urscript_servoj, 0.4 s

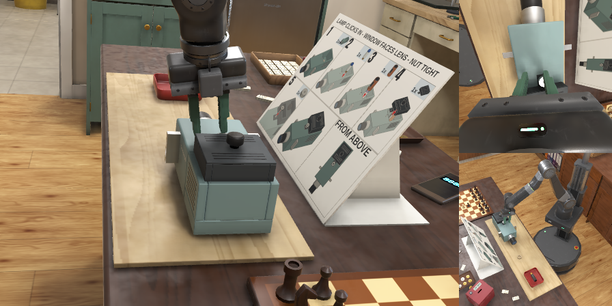R joints 37 39 86 16 46 73, 465 -330 128, 24 6 -97, 84 -50 18, 31. Torso joints 422. Base. Camera -54 -907 443, 64 65 -42, 74 -66 12
servoj([0.6459, 0.6810, 1.5065, 0.2717, 0.8097, 1.2738])
rq_move(183)
set_torso([0.422])
set_base([0.000, 0.000, 0.0000])

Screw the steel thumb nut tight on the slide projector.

servoj([0.6704, 0.7127, 1.4622, 0.2722, 0.8382, 1.2551])
rq_move(181)
